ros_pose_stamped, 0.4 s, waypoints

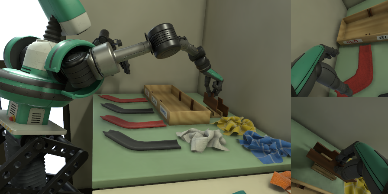R 717 -379 103, -1 0 -100, 79 -61 -1, 0, tips 16 39 124, 24 53 125, 6 52 125, -10 43 56, -22 42 51. L 532 87 160, 0 0 -100, -100 0 0, 96, tips 15 12 123, 21 -106 124, 4 -106 125, -13 -107 122, -28 -104 102. Base. Camera -323 -895 377, 71 65 -26, 68 -73 4
right_pose: {position: {x: 0.7174, y: -0.3793, z: 0.1035}, orientation: {x: -0.897, y: -0.442, z: 0.004, w: 0.003}}
right_gripper: {position: 0.0000}
right_thumb: {thumb_x: 0.0159, thumb_y: 0.0386, thumb_z: 0.1241}
right_index: {index_x: 0.0241, index_y: 0.0532, index_z: 0.1251}
right_middle: {middle_x: 0.0061, middle_y: 0.0521, middle_z: 0.1253}
right_ring: {ring_x: -0.0102, ring_y: 0.0425, ring_z: 0.0560}
right_little: {little_x: -0.0221, little_y: 0.0421, little_z: 0.0507}
left_pose: {position: {x: 0.5317, y: 0.0868, z: 0.1601}, orientation: {x: -0.707, y: 0.707, z: 0.001, w: 0.001}}
left_gripper: {position: 0.0960}
left_thumb: {thumb_x: 0.0150, thumb_y: 0.0120, thumb_z: 0.1231}
left_index: {index_x: 0.0211, index_y: -0.1057, index_z: 0.1242}
left_middle: {middle_x: 0.0040, middle_y: -0.1062, middle_z: 0.1253}
left_ring: {ring_x: -0.0126, ring_y: -0.1069, ring_z: 0.1215}
left_little: {little_x: -0.0281, little_y: -0.1044, little_z: 0.1022}
base: {forward: 0.0000, left: 0.0000, turn_left: 0.000}

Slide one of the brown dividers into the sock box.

right_pose: {position: {x: 0.7181, y: -0.3796, z: 0.1376}, orientation: {x: -0.897, y: -0.442, z: 0.005, w: 0.003}}
right_thumb: {thumb_x: 0.0184, thumb_y: 0.0653, thumb_z: 0.1111}
right_index: {index_x: 0.0209, index_y: 0.0414, index_z: 0.1193}
right_middle: {middle_x: 0.0049, middle_y: 0.0372, middle_z: 0.1164}
right_ring: {ring_x: -0.0106, ring_y: 0.0422, ring_z: 0.0558}
right_little: {little_x: -0.0217, little_y: 0.0421, little_z: 0.0506}
left_pose: {position: {x: 0.5316, y: 0.0868, z: 0.1600}, orientation: {x: -0.707, y: 0.707, z: 0.001, w: 0.001}}
base: {forward: 0.0000, left: -0.0003, turn_left: 0.000}
